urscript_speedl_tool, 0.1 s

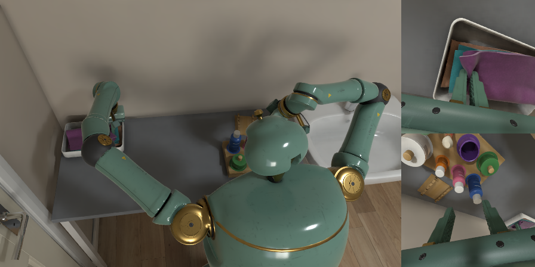R 266 775 655, -34 91 23, -56 0 -83, 48. L -305 945 735, -11 99 -3, -96 -11 -26, 7. Base. Camera 996, 5 79 62, 100 -6 0

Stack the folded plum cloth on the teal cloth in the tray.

speedl(in_tool([0.000, 0.000, 0.000, 0.00, 0.00, 0.00]), a=5) # right
rq_move(143) # right
speedl(in_tool([0.000, -0.010, 0.015, 0.17, -0.02, 0.00]), a=5) # left
rq_move(237) # left
set_base([0.000, 0.000, 0.00])
